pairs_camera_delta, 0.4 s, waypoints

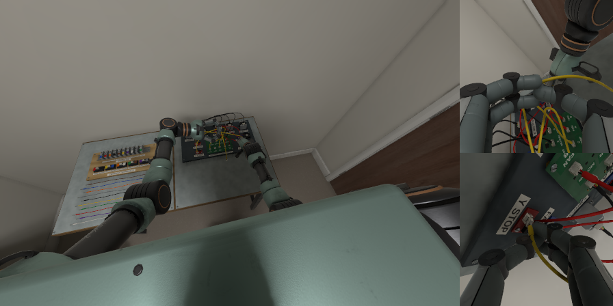R 78 -65 925, -11 -24 96, -73 -64 -24, 0, tips 0 1 144, 12 2 146, -12 4 147. L -42 -107 737, 93 -2 38, -3 99 12, 0, tips 0 5 130, 12 -3 130, -12 -3 131. Base. Camera 812, 0 -51 -86

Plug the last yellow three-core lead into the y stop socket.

R: position x=+1 y=+0 z=-1 rotation rx=-0.3 ry=+0.0 rz=+0.0 thumb thumb_x=+0 thumb_y=+5 thumb_z=-3 index index_x=+0 index_y=-6 index_z=-3 middle middle_x=+0 middle_y=-8 middle_z=-4 | L: position x=-1 y=+0 z=-1 thumb thumb_x=+0 thumb_y=-14 thumb_z=-11 index index_x=+0 index_y=+12 index_z=-8 middle middle_x=+0 middle_y=+11 middle_z=-8 | base forward=+0 left=+0 turn_left=+0.0
